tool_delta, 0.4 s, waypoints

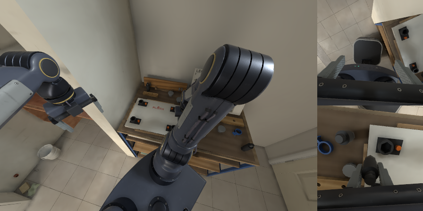R 153 605 350, 1 100 1, -100 1 5, 32. L -285 360 214, 0 100 0, 69 0 73, 110. Base. Head -46 52. Camera 726, 0 79 61, 100 0 0

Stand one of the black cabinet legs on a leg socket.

R498520495499501500492 L499501500500500500500 B500500500 E500500
